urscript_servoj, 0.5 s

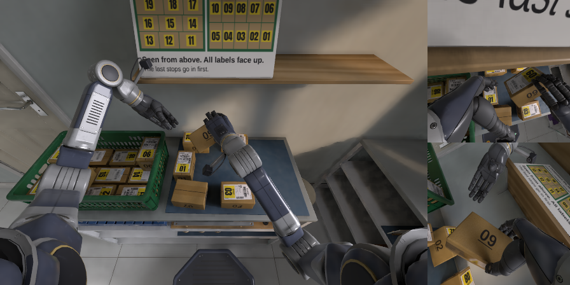R joints 12 19 -46 111 -10 -52 -1, 543 -5 307, 68 -1 -74, 61 57 55, 79, tips 16 1 124, 21 94 125, 4 95 125, -12 95 121, -28 91 109. L joints 36 65 -44 75 74 -103 54, 532 153 346, -44 -65 -62, -79 -5 61, 96, tips 15 14 122, 21 -108 123, 4 -108 124, -13 -108 121, -27 -104 102. Torso joints 652. Base. Head 0 50. Camera 112 1 748, 64 0 -77, 0 -100 0
servoj([0.2180, 0.3254, -0.8058, 1.9376, -0.1798, -0.9031, -0.0229]) # right
rq_move(45) # right
set_thumb([0.016, 0.001, 0.124]) # right
set_index([0.021, 0.094, 0.125]) # right
set_middle([0.004, 0.095, 0.125]) # right
set_ring([-0.012, 0.095, 0.121]) # right
set_little([-0.028, 0.091, 0.109]) # right
servoj([0.6259, 1.1322, -0.7742, 1.3123, 1.2957, -1.7963, 0.9444]) # left
rq_move(0) # left
set_thumb([0.015, 0.014, 0.122]) # left
set_index([0.021, -0.108, 0.123]) # left
set_middle([0.004, -0.108, 0.124]) # left
set_ring([-0.013, -0.108, 0.121]) # left
set_little([-0.027, -0.104, 0.102]) # left
set_torso([0.652])
set_base([0.000, 0.000, 0.0000])
set_head([-0.0002, 0.8706])

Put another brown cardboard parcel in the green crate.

servoj([0.0575, 0.3119, -0.8722, 1.9396, -0.4172, -0.8234, 0.0519]) # right
rq_move(84) # right
set_thumb([0.016, 0.037, 0.120]) # right
set_index([0.021, 0.075, 0.126]) # right
set_middle([0.005, 0.086, 0.125]) # right
set_ring([-0.012, 0.090, 0.122]) # right
set_little([-0.027, 0.091, 0.109]) # right
servoj([0.6283, 1.1306, -0.7744, 1.3148, 1.2937, -1.7957, 0.9454]) # left
set_middle([0.004, -0.109, 0.124]) # left
set_ring([-0.013, -0.108, 0.120]) # left
set_little([-0.028, -0.106, 0.101]) # left
set_base([0.000, 0.000, -0.0002])
